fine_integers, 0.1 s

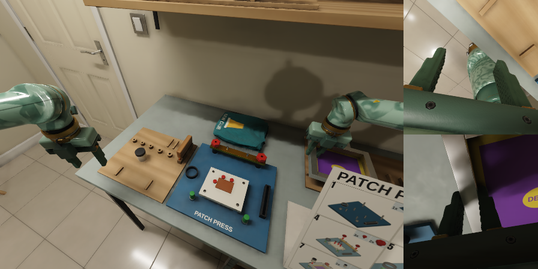R 539 -411 73, 1 1 -100, -39 -92 -1, 20. L 425 339 152, 0 1 -100, 12 -99 -1, 63. Base. Camera 150 1 549, 71 1 -71, 2 -100 0
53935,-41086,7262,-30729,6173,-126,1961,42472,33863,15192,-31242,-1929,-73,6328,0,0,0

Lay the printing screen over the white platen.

54108,-36774,10409,-30832,6194,-15,0,42466,33914,15166,-31249,-1929,-75,6328,0,-1,0
